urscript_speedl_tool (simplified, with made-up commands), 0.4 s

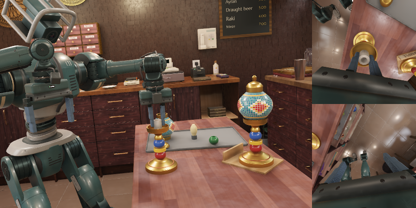R -316 181 808, 0 100 0, -64 0 -77, 110. L -15 256 1005, 0 100 0, 99 0 16, 28. Base. Camera 430, -2 18 98, 100 8 0

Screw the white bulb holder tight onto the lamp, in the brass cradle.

right: speedl(in_tool([0.000, 0.000, 0.000, 0.00, 0.00, 0.00]), a=5)
right: rq_move(0)
left: speedl(in_tool([0.000, -0.001, -0.002, 0.00, 0.01, 0.02]), a=5)
left: rq_move(159)
set_base([0.000, 0.000, 0.000])
